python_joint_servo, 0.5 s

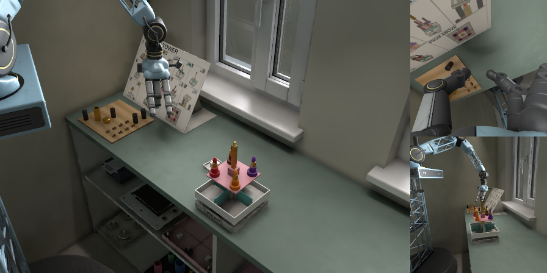R joints -57 61 -32 106 55 35 88, 570 316 154, -6 -4 -100, -17 -98 5, 34, tips 0 -30 176, 30 125 157, 0 28 178, -30 122 159. Torso joints 710. Base. Camera 165 -1034 1009, 33 73 -59, 91 -41 0
arm.servo_j([-0.989, 1.063, -0.553, 1.858, 0.957, 0.606, 1.538])
arm.gripper.move(0.034)
arm.move_thumb(0.000, -0.030, 0.176)
arm.move_index(0.030, 0.125, 0.157)
arm.move_middle(0.000, 0.028, 0.178)
arm.move_ring(-0.030, 0.122, 0.159)
torso.move(0.710)
base.move(0.000, 0.000, 0.000)

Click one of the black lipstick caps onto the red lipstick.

arm.servo_j([-1.122, 1.137, -0.480, 1.834, 1.040, 0.494, 1.617])
arm.move_thumb(0.000, -0.029, 0.176)
arm.move_index(0.030, 0.124, 0.157)
arm.move_middle(0.000, 0.027, 0.178)
arm.move_ring(-0.030, 0.125, 0.157)
